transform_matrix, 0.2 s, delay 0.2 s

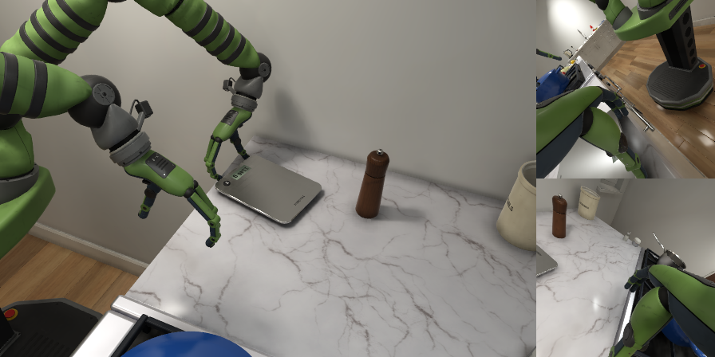R 600 110 178, 0 0 -100, 100 0 0, 118, tips 15 -28 141, 23 110 144, 6 110 144. L 518 481 20, 13 -3 -99, 30 95 1, 94, tips 16 14 145, 23 -95 144, 6 -95 144. Camera 958 -366 762, -29 72 -64, 92 39 3
right matrix: 0.001 1.000 -0.001 0.600 1.000 -0.001 -0.001 0.110 -0.001 -0.001 -1.000 0.178; gripper: 0.118; thumb: 0.015 -0.028 0.141; index: 0.023 0.110 0.144; middle: 0.006 0.110 0.144
left matrix: -0.945 0.297 0.134 0.518 0.296 0.955 -0.035 0.481 -0.138 0.007 -0.990 0.020; gripper: 0.094; thumb: 0.016 0.014 0.145; index: 0.023 -0.095 0.144; middle: 0.006 -0.095 0.144

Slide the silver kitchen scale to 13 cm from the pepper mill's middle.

left matrix: -0.892 0.434 0.125 0.595 0.432 0.901 -0.048 0.465 -0.133 0.011 -0.991 0.020; gripper: 0.093; thumb: 0.012 0.014 0.145
